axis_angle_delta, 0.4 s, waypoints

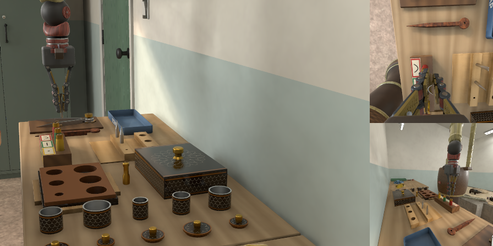R 343 364 140, 1 -1 -100, 100 8 1, 8. Camera 345 -1112 449, 25 94 -25, 97 -25 1

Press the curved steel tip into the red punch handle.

position: -1.9 -0.1 -0.2; rotation: 0.53 0.84 -0.08 0.7; gripper: 0.1
